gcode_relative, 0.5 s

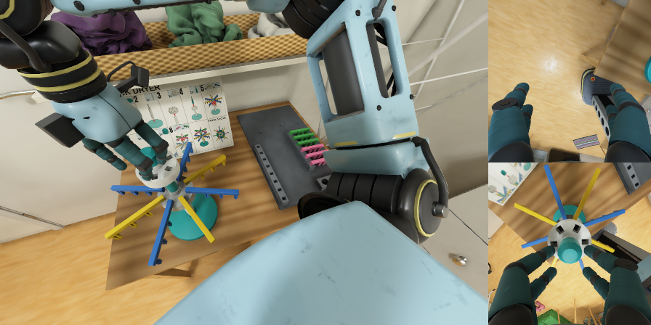R 358 -4 340, -1 1 -100, -86 -51 0, 40, tips 18 -28 132, 19 28 131, -19 28 131, -19 -28 131. L 354 379 236, 0 0 -100, 0 -100 0, 112, tips 19 66 131, 19 -66 131, -19 -66 131, -19 66 131. Base. Head -38 54. Camera 110 -43 572, 46 -36 -81, -62 -79 0

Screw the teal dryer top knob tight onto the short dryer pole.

T1 G91 G1 X-6.9 Y-17.1 Z-0.3 A0.1 B-0.1 C61.6 S40.3
